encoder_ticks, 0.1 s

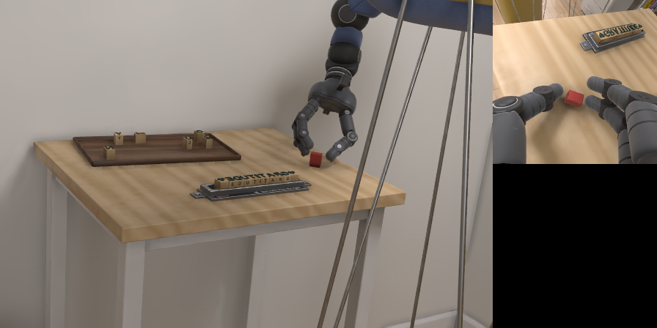R joints 63 72 -110 88 -44 39 69, 478 -496 842, -19 70 -69, 85 47 25, 32, tips 0 -28 176, 15 26 178, -15 27 178. Torso joints 934. Base. Camera -189 944 1273, 49 -82 -29, -84 -53 9
2760,2869,797,3052,1546,2495,2837,32,0,-28,176,15,26,178,-15,27,178,934,0,0,2048

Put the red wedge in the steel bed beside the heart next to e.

2756,2868,798,3050,1550,2494,2837,33,0,-28,176,15,27,178,-15,27,178,934,0,0,2048
